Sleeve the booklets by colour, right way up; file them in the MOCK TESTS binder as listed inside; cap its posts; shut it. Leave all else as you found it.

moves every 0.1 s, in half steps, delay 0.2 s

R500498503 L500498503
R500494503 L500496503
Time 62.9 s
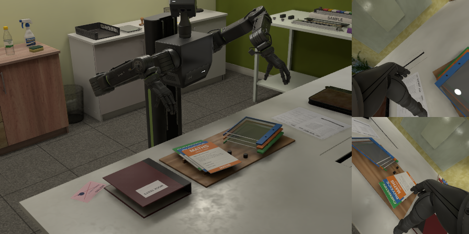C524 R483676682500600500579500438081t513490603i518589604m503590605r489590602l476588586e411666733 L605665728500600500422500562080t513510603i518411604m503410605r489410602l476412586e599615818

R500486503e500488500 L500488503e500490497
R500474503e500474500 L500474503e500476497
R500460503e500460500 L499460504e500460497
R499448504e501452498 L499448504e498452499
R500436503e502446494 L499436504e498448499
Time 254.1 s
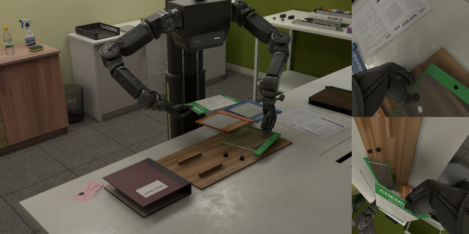C524 R510688708595481524519598505000t513535604i520544605m505545604r491536547l482535543e422638750 L592715708454574451447433448028t513481604i518440605m504440605r490439602l477438592e617639785

Lm500498501
R500500500501500498500
Lm499497502
R502498501 Lm499496502
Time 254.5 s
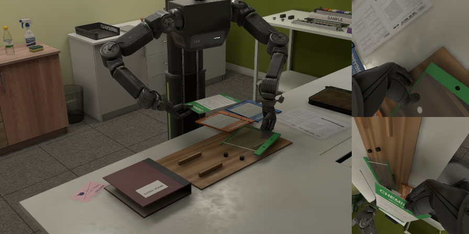C524 R510687709595481524519598505000t513535604i519544605m505545604r491536547l482535543e422638750 L592717708455575451447434448027t513481604i518440605m504443604r490439602l477438592e616640784

L496502499
L493498496
L488494492m500496501
L483496486m500497501
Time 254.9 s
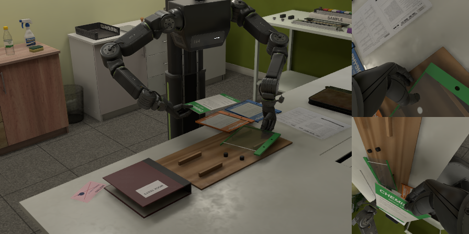C524 R510687708595480524519598505000t513535604i519544605m505545604r491536547l482535543e422638750 L592717708455575452446434447027t513481604i518440605m503442605r490439602l477438592e616640784

L480496483496498505500m500498501
L482498481491500508500
L483498486488500511500
L491500492
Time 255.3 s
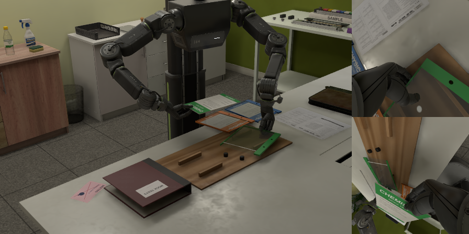C524 R510688708595480524519598505000t513535604i519544605m505545604r491536547l482535543e422638750 L589716705454574451448433448029t513481604i518440605m503438606r490439602l477438592e614640782

Lm500501500
hold
Lm501501499
hold
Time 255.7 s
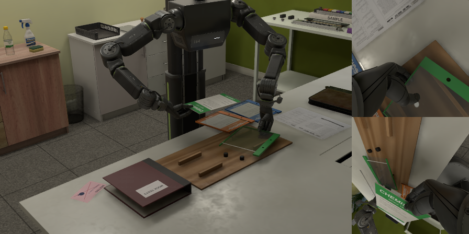C524 R510687708595480524519598505000t513535604i519544605m505545604r491536547l482535543e422638750 L588716703451570448450429451029t513481604i518440605m503439606r490439602l477438592e613641782

L499500502497500500500
L500500503494504498500
L499502502494506495500
L494502498m500499500
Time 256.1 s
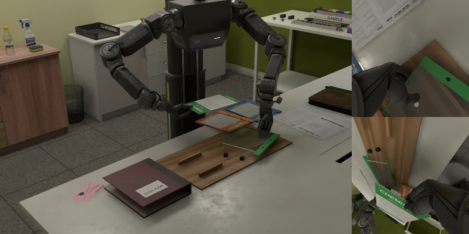C524 R510688708595480524519598505000t513535604i519544605m505545604r491536547l482535543e422638750 L587716703451570447450428451028t513481604i518440605m504441605r490439602l477438592e613641782

L491500492
hold
Lm500498501
hold
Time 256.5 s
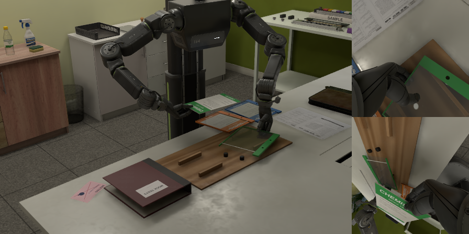C524 R510687708595480524519598505000t513535604i519544605m505545604r491536547l482535543e422638750 L587716702452570447447429454028t513481604i518440605m504441605r490439602l477438592e613641782

Rt507538472i494478487m498481487
R500498503 Lm499498501
L499500502495500506500
Ri494479488 L500498503487498515500
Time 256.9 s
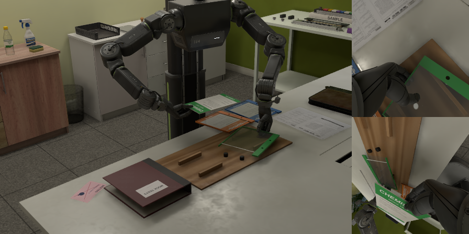C524 R510687708595480524519598505000t513535604i520544605m505545604r491536547l482535543e422638750 L587716702452570447447429454028t513481604i518440605m504441605r490439602l477438592e612641782

L502494507477494523500
L503492508472492529500
L503492505474494527500
L498492499483496520500
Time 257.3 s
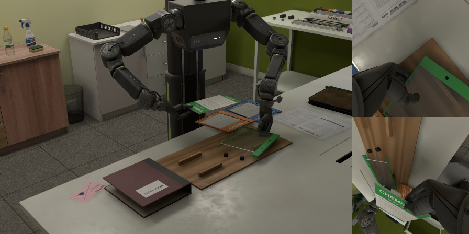C524 R510688708595480524519598505000t513535604i520544605m505545604r491536547l482535543e422638750 L587715702447561441454421459028t513481604i518440605m503440605r490439602l477438592e616642785

L494494495491498511500
L494496495m501501499
hold
hold
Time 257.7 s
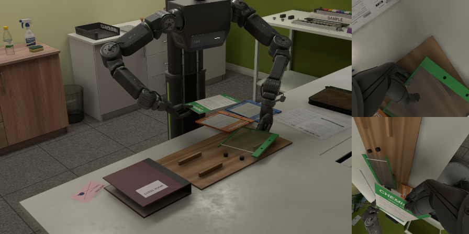C524 R510687708595480524519598505000t513535604i520544605m505545604r491536547l482535543e422638750 L586714701443549434464413466029t513481604i518440605m503439606r490439602l477438592e620644790

hold
hold
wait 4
L503496508492500509500
L508494512484498518500
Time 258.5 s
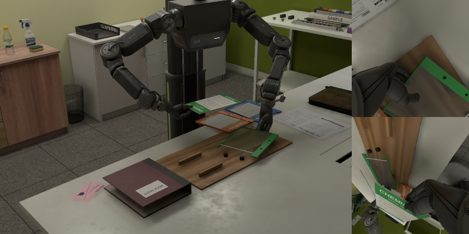C524 R510688708595480524519598505000t513535604i520544605m505545604r491536547l482535543e422638750 L586714701443549434464413466028t513481604i518440605m504440605r490439602l477438592e620645790

L511492515478498526500
L511490512475498529500
L508490509475498529500
L506490508476498527500
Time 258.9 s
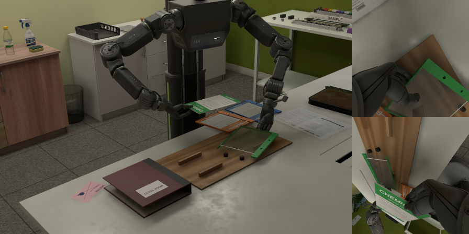C524 R510688708595480524519598505000t513535604i520544605m505545604r491536547l482535543e422638750 L587712702439536430474407475028t513481604i518440605m504440605r490439602l477438592e623647794

L505494507483498517500
hold
L502498504497500503500
Lt500497500i499501500m500502500r500502500l500503500
